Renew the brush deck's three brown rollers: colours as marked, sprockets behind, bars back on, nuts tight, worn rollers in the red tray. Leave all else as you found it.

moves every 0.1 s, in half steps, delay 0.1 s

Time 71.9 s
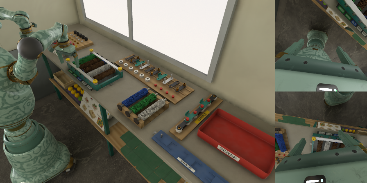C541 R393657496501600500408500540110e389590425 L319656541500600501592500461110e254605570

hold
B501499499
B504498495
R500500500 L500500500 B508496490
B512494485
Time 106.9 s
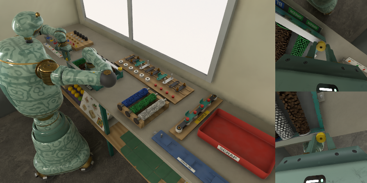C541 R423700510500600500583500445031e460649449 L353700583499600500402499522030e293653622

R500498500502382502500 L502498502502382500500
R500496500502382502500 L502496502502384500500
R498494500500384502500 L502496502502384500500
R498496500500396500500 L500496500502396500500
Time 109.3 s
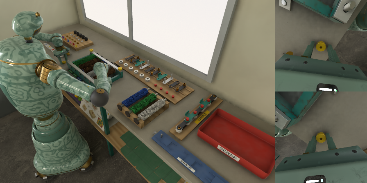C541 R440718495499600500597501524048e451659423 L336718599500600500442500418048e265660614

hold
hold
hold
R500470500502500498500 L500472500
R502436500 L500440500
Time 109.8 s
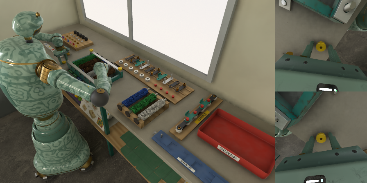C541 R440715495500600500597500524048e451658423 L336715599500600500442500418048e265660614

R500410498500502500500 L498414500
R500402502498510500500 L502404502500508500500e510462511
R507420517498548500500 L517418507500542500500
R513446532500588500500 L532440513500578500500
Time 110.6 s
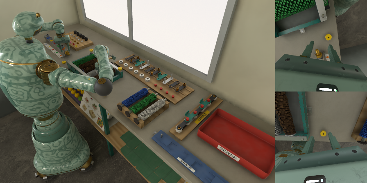C541 R445692505500600500573500432048e457647434 L347692604500600500400500495048e278650620

R515494540500616500500 L545494517500610498500
R517496540500614500500 L545496517500608498500
R516496538500614498500 L546496519502608498500
R516496538500612498500 L545494517502608498500
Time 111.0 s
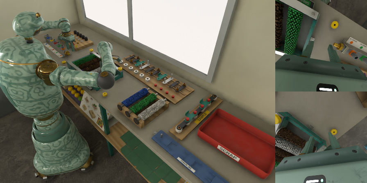C541 R448691513500600500494500400048e459643442 L357691608500600500429500571048e288647622

R514494538502612500500 L545494517500608498500
R514494538502614500500 L545494517500610498500
R516496538500612500500 L545494517500608498500
R516496538500612498500 L543496517500608498500
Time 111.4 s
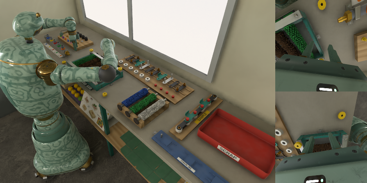C541 R452690522500600500420500440048e460638450 L368690612499600500504500600048e297642622

R516494538500614498500 L543496517500608498500
R517494540500614500500 L545494517501608496500
R515494540502612500500 L545494517502608498500
R514494538502612498500 L545494517500608498500
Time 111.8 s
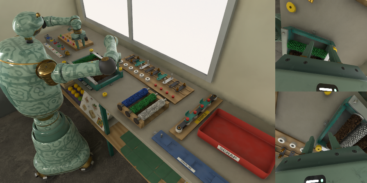C541 R455689531500600500402500521048e459632459 L378689616500600500576500565048e306637621

R516494538500612500500 L545494517500608498500
R516496538500612500500 L545494517500608498500
R516496538502614498500e486464541 L545494517500608498500
R516494538502614498500 L543494517502606498500
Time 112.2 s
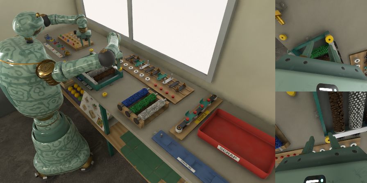C541 R459689540500600500453500588048e457625468 L388688620500600499599500488048e316632619

R514492538502612500500 L534496513502586498500
R514496536502608500500 L524498508500562500500
R513496530502590498500 L513498506500534500500
R509496521500564498500 L504498501
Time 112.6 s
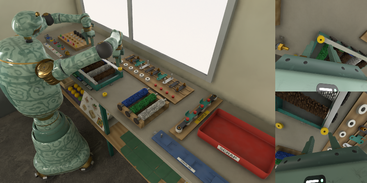C541 R462688548500600500530500596048e453619477 L394688622499600499582500443048e322630617

R504496512500536500500
hold
hold
hold
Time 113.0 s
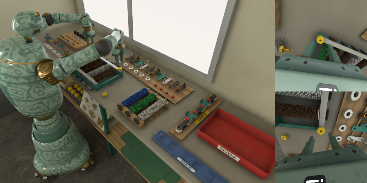C541 R463687549500600500545500590048e452619479 L394688622500600500582500442048e322630617

hold
hold
hold
R498498498 L498500498
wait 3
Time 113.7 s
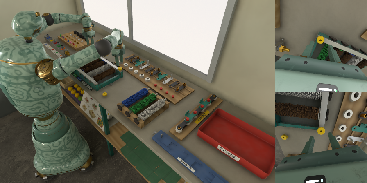C541 R463687549500600500544500590048e452619479 L394688622500600500582500443048e322630617

R498516498 L496516499
R498534498 L494534499502500498500
R498544500 L496546499
R498546500 L498550498
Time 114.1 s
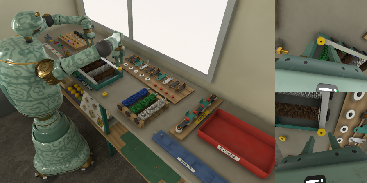C541 R463694549500600500544500590048e453622480 L393695622501600500582500443048e321634618

R498540500 L498542498
R498532500 L498532500
R498518498 L500516500
R498506498500500500474 L500504498500500500474
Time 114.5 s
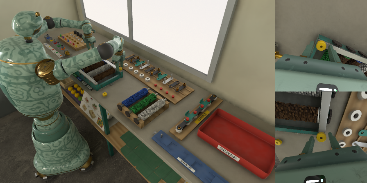C541 R462701549500600500544500590048e454625481 L393702622501600500582500443048e321638618

hold
L498498500
hold
R498498498500492500500 L498498500500492500500
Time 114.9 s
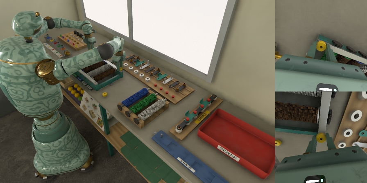C541 R463701550500600500544500590030e454626481 L393702622500600500582500443030e321638618

R498498498500450500500 L498498500500452500500
R497498496500404500500 L498498500500406500500e501518504
R497498496500386500500e509522492 L498498500500386500500
R498498498500382502500 L498498500500382500500
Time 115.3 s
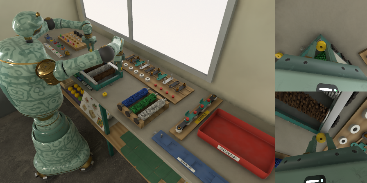C541 R463701550501600500487500599030e455629479 L393702622501600500600500497030e321641619

R498498498500380502500 L498498500500380500500
R498498498500382500500 L498498500500382500500
R498498498500384500500 L498498498498382500500
R498498498500384500500 L498498498498382500500
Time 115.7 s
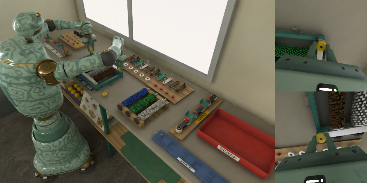C541 R463701549500600500414500551030e457636478 L393702622501600501564499577030e321644619

R498498498500384500500 L498498498498384500500
R496498499500382500500 L498498498498384502500
R496498499500382500500 L496498499498384502500
R496498499498382500500 L496498499498382500500e500524500
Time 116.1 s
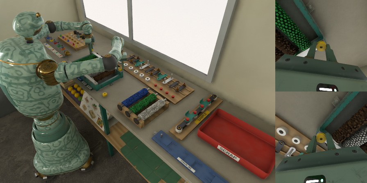C541 R463701549501600501407501464030e458643477 L393702622500600501480499598030e321647619

R496498499498384502500 L497498496498382500500
R496498499500382502500 L497498496498382500500
R496498499500384502500e500520498 L497498496498384500500
R494498499500382500500 L497498496498382500500
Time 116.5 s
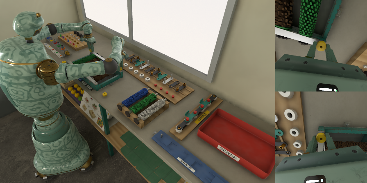C541 R463701549500600500468500405030e458648477 L393702622500600501411500546030e321652619

R494498499500382500500 L497498496498382500500
R494498499500382502500 L497498496498384498500
R494498499500382502500 L497498496498384498500
R493498497500382502500 L497498496500382500500
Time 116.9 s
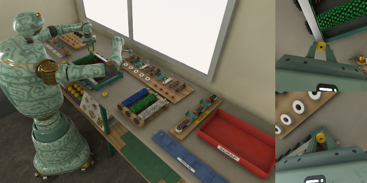C541 R463701550501600500555500416030e457654477 L393702622500600500409500459030e321656618

R493498497500382502500 L499498496500382500500e502508498
R493498497500382502500 L499498496500382500500e500498500
R493498497500382502500 L497498496500384500500
R493498497500390502500 L498498498498390500500e500502500
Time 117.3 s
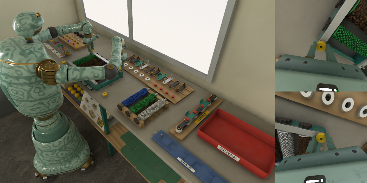C541 R463701550501600501600499491030e456659478 L393702622500600501475501403030e321658618

R493500497498434502500 L500498498498432500500
R493500497498476500500 L500498498500476500500
hold
hold
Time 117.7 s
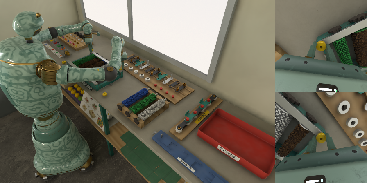C541 R463701550501600501598499521030e456661479 L393702622500600501506501400030e321658618

R498498498500500500500
hold
hold
hold
R500498498500500500500
hold
hold
hold
R500498498500500500500
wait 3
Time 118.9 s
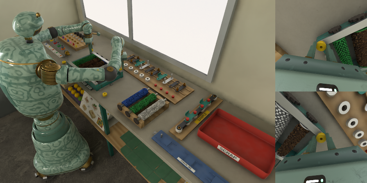C541 R463701550501600501598499522030e456662479 L393702622500600501505501400030e322658618

hold
R498498498500552500510 L500498498500550500510
R495500497500602500509 L500498498500600500509
R495498497500618500500 L500498498500616498500
R498498500500616500500 L498498500500616498500
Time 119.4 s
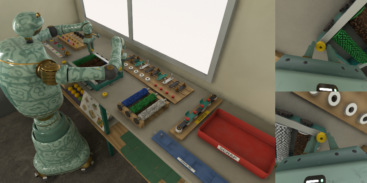C541 R463701549501600500593500463039e457657478 L393702622501600501449501414039e321654618

R500498500500618500500 L498498500500618500500
R500498500500620500500 L498498500500618500500
R500498500500618500500 L500498500500618500500
R500498500500618500500 L498498500502618500500
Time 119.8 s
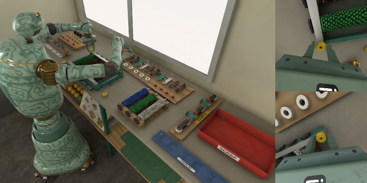C541 R463701550500600500528500404039e458652478 L393702622500600500401500487039e321649619

R500498498500616500500 L498498498502616498500
R500498498500618500500 L500498498500618498500
R498498498500616500500 L500500498500616500500
R500498500500618500500 L500498500500618500500
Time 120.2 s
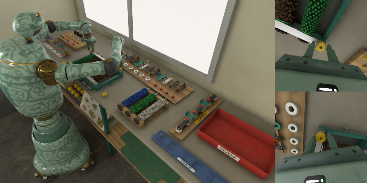C541 R463701550500600500443500418039e458646477 L393702622500600500427500569039e321645619

R500498500500618500500 L498498500500618500500
R500498498500618500500 L498498500502618500500
R498500498500618500500 L500498500502618498500
R500498498500618500500 L500498498500618498500
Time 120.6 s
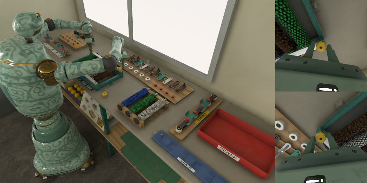C541 R463701549500600501400500494039e458641477 L393702622500600501510499600039e321641619

R500498500500616500500e495464507 L498498498500616500500
R500498500500618500500 L498500500500618500500
R500498500500618500500 L500498500500618500500
R498498498500616500500 L500498500500616500500
